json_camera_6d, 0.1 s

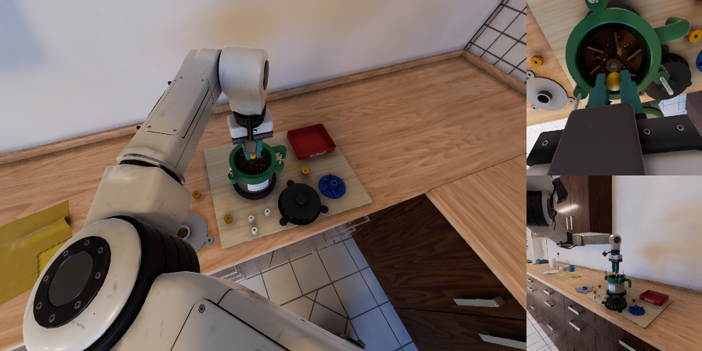R -29 -62 530, 0 51 86, 97 -21 13, 19. Base. Head -14 59. Camera 600, 0 -52 -86
{"arm": {"position": [-0.029, -0.062, 0.530], "rotation": [-0.247, -0.831, 0.499, 0.969, -0.212, 0.126], "gripper": 0.019}, "base": [0.000, 0.000, 0.000], "head": [-0.250, 1.026]}

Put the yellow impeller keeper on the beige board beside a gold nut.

{"arm": {"position": [-0.028, -0.019, 0.504], "rotation": [-0.248, -0.830, 0.500, 0.969, -0.214, 0.126], "gripper": 0.000}, "base": [0.000, 0.000, 0.000], "head": [-0.248, 1.025]}
